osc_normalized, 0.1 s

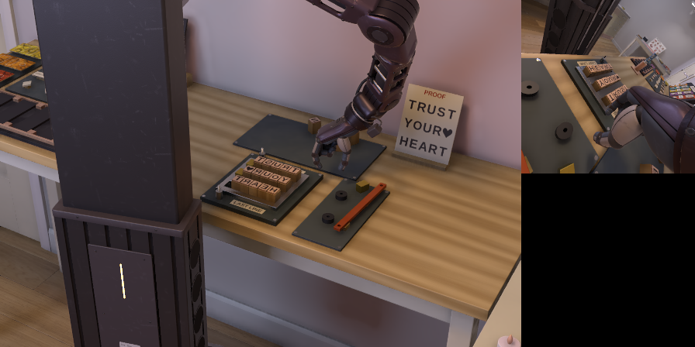R 201 -333 883, 1 0 -100, -10 100 0, 20, tips 13 16 104, 13 62 105, 6 36 62, -8 33 56, -18 33 50. Base. Camera -1359 -616 1858, 81 23 -53, 27 -96 -1

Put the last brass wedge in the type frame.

[0.011, -0.094, -0.022, 0.000, 0.002, 0.247, 0.48, 0.000, 0.000, 0.000, 0.000, 0.000, 0.000, 0.000, 0.000, 0.000, 0.000, 0.000, 0.000, 0.000, 0.000, 0.000, 0.000, 0.000, 0.000]
